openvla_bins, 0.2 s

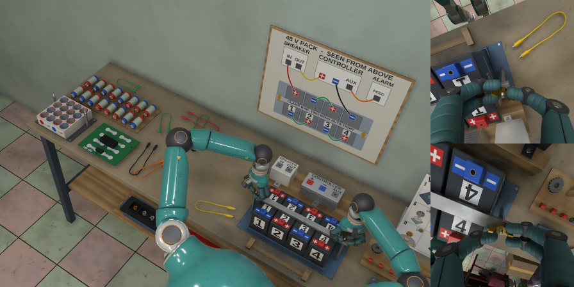R 471 357 1710, -5 68 73, 99 11 -3, 10, tips 0 -15 128, 12 12 130, -12 12 130. L 155 198 1835, -5 68 73, -58 -62 53, 8, tips 0 15 128, 12 -10 129, -12 -12 130. Base. Camera 1603, 5 -68 -73

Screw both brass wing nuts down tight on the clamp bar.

128 128 128 127 142 142 19 128 128 128 128 127 128 128 128 128 128 128 128 127 142 143 15 128 128 128 128 128 128 128 128 128 128 128 128
